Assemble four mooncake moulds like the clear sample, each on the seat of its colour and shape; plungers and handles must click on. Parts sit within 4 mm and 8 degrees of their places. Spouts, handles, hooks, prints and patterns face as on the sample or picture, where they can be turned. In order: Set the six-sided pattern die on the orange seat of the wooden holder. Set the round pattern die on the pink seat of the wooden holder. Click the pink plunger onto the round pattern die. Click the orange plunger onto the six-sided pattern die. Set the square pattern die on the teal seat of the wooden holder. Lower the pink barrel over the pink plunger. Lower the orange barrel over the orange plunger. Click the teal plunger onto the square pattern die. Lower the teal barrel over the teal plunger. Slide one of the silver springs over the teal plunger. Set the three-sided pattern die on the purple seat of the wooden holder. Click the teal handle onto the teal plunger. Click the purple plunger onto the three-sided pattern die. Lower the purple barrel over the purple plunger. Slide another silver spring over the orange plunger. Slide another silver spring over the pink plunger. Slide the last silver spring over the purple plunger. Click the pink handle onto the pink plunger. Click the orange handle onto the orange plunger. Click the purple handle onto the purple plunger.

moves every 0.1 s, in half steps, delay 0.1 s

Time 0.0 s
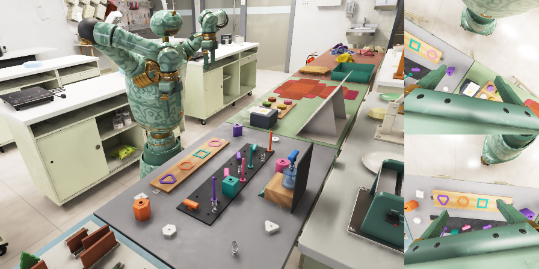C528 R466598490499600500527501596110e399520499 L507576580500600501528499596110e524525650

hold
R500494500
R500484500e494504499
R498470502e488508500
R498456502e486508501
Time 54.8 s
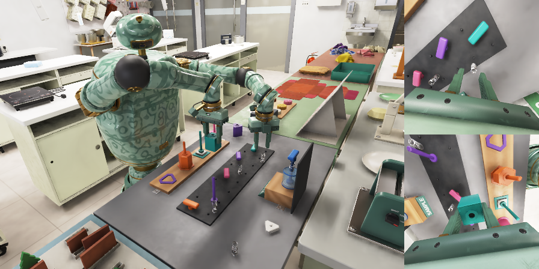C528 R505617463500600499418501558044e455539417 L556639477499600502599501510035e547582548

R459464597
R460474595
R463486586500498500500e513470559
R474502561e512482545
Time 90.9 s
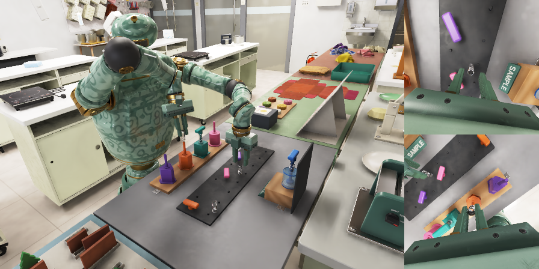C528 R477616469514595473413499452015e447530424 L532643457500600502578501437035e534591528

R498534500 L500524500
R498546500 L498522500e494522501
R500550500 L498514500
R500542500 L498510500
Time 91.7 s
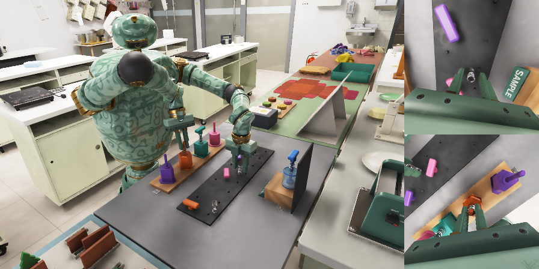C528 R477631469514595473413499451015e455540425 L531650457500600502578501437035e532596528

hold
R500500500500500500514 L500498500500500500476
hold
hold
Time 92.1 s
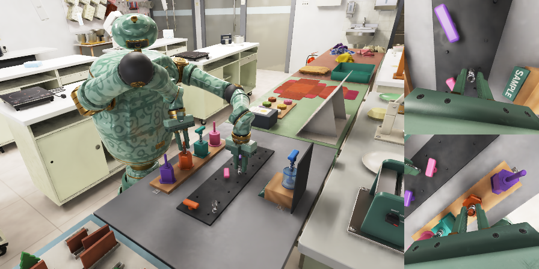C528 R477631469514595473413499451030e455540425 L531650457500600502578501437016e532596528

hold
R498496502
R498486502
R501474496500500500505
R510470474
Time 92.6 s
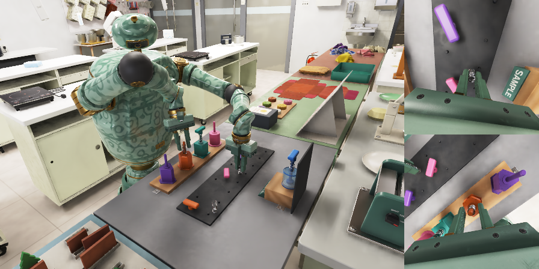C528 R477630469514595473413499451029e454539425 L531650457500600502578501437016e532596528

R521474449504500501500
R530486428507500505500 L498500500
R537494414509500506500
R538502408511500506500
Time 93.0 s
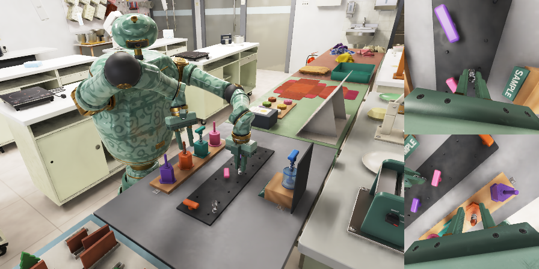C528 R481625460513596476413499451034e446539416 L531650457500600501578501437016e532596528

R538506406511500506500 L500496502
R538508406511500504500 L498482502
R540510407511500504500 L497466507
R540514407511500506500 L489448530
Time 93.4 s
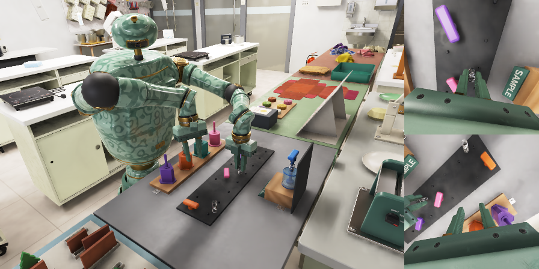C528 R489627440508598484413499451034e435548402 L531649457500600501578501437016e533595528

R540518407511500506500 L478438557
R539522410509500506500 L471434576
R539526414509500504500 L467436587
R536534418509500504500 L464438592
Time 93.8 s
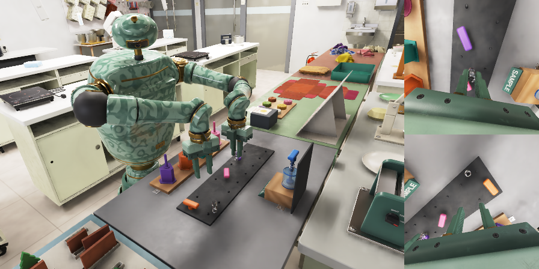C528 R497630421502600493413499451034e431558397 L528637467501600500578500437016e539588537

R532538427507500503500 L462440596
R522536453504500501500 L461442599
R513530479 L461446599
R505516495 L459450601
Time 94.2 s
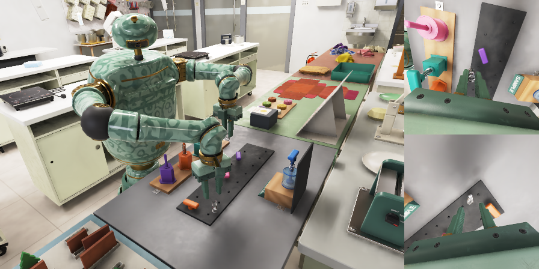C528 R503638406499600499413499451034e434566397 L521624485501600500578500437016e544577553

R502504500 L459456601e501462575
L459464601e498472580
L464478592
L474498568
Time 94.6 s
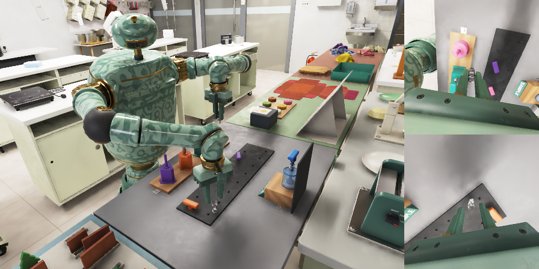C528 R504640405499600499413499451034e435568398 L513615506500600500578500437016e545570569

L483512540
L493512518
hold
hold
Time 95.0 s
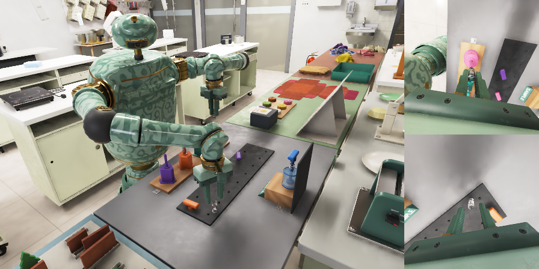C528 R504640405499600499413499451034e435568398 L509616515500600501578501437016e544569577

L498500500
R500500500 L498502500
R500508502 L498510502
R501518504 L498520502
R500524502 L498526502
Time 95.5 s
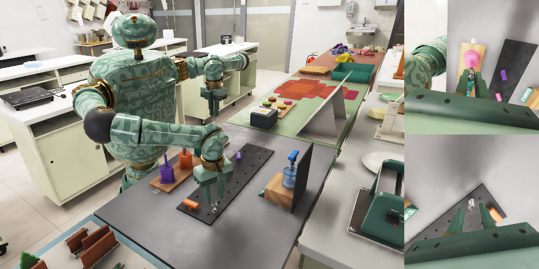C528 R504641405499600499413499451034e435569398 L509617516500600501578501437016e544570578

R500524500 L500530500
R498522500 L500540500
R498518502 L500550500
R500512500 L498548502
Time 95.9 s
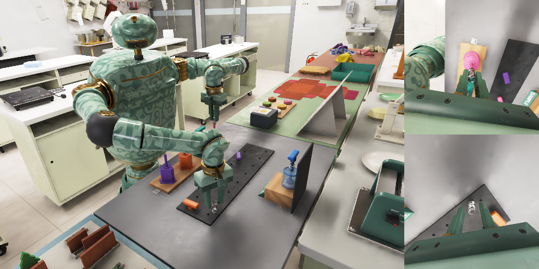C528 R504646405499600499413499451034e436572398 L509624516499600501578501437016e544575578

R500508500 L498536502
L500522500
L500512500
hold
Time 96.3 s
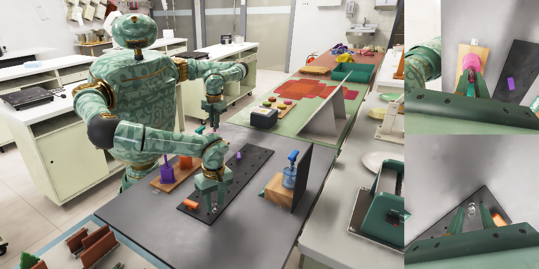C528 R504648405499600499413499451034e436573398 L509632516500600501578501437016e544581579

hold
R500500500500500500476 L498500500500500500514
hold
hold
